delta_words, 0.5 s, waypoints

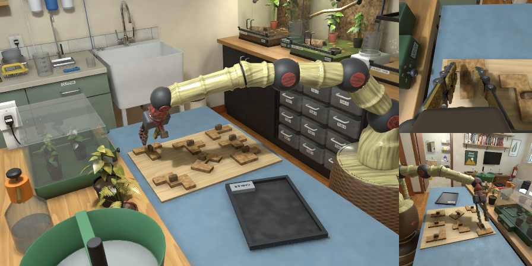R -241 651 1303, -32 77 55, 87 1 50, 40. Base. Camera 1524, -3 44 90, 100 6 0

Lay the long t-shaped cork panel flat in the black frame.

R left 1 down 37 near 1 tipaway 0 close 12 B500500500
